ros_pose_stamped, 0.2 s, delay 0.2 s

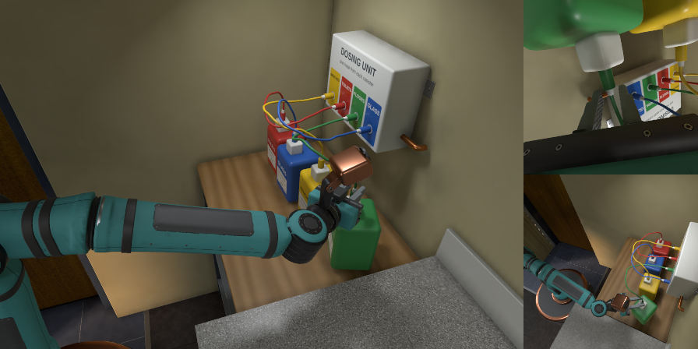R 858 -168 1083, 94 31 -12, -31 95 0, 25. Camera 340 -596 1630, 41 67 -61, 84 -53 -2
pose: {position: {x: 0.8585, y: -0.1678, z: 1.0832}, orientation: {x: -0.117, y: 0.738, z: 0.104, w: 0.656}}
gripper: {position: 0.0247}

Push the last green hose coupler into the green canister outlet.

pose: {position: {x: 0.8312, y: -0.1762, z: 1.0866}, orientation: {x: -0.117, y: 0.738, z: 0.104, w: 0.656}}
